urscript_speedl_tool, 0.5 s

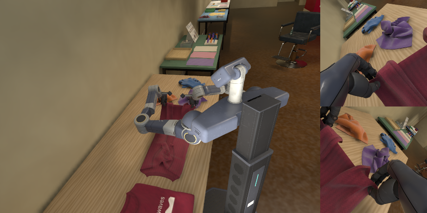R 168 832 1277, 0 99 11, -8 -11 99, 3, tips 17 41 122, 21 59 125, 4 59 125, -13 54 122, -27 56 109. L -38 832 1339, 4 99 10, -33 11 -94, 4, tips 16 -38 124, 21 -56 126, 4 -56 125, -12 -50 122, -28 -52 110. Base. Camera 1801, -5 54 84, 100 9 0

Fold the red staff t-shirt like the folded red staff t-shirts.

speedl(in_tool([0.025, -0.053, -0.095, -0.12, 0.00, 0.00]), a=5) # right
rq_move(255) # right
set_thumb([0.000, 0.000, 0.000]) # right
set_index([0.000, 0.000, 0.000]) # right
set_middle([0.000, 0.000, 0.000]) # right
set_ring([0.000, 0.000, 0.000]) # right
set_little([0.000, 0.000, 0.000]) # right
speedl(in_tool([0.002, 0.057, -0.096, 0.12, -0.01, 0.00]), a=5) # left
rq_move(255) # left
set_thumb([0.000, -0.003, -0.001]) # left
set_index([0.000, 0.000, 0.000]) # left
set_middle([0.001, 0.002, -0.001]) # left
set_ring([0.000, 0.002, 0.000]) # left
set_little([0.000, 0.002, 0.000]) # left
set_base([0.000, 0.000, 0.000])
